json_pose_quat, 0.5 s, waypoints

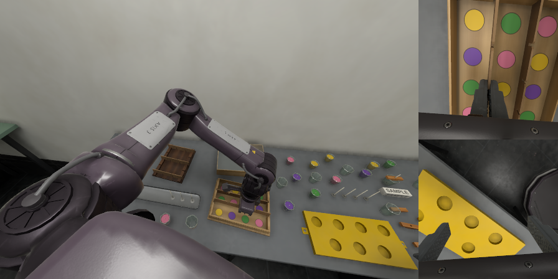R 439 -425 1015, 0 0 -100, -93 36 0, 110. L 393 52 914, -2 5 -100, 95 30 0, 2. Base. Head 32 46. Camera 124 41 1567, 58 37 -73, 54 -84 0
{"right": {"position": [0.439, -0.425, 1.015], "rotation": [0.001, 0.565, -0.825, 0.001], "gripper": 0.110}, "left": {"position": [0.393, 0.052, 0.914], "rotation": [0.021, -0.590, -0.807, -0.015], "gripper": 0.002}, "base": [0.000, 0.000, 0.000], "head": [0.566, 0.809]}

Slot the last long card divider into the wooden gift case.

{"left": {"position": [0.392, 0.054, 0.885], "rotation": [0.000, -0.590, -0.807, -0.003], "gripper": 0.000}}
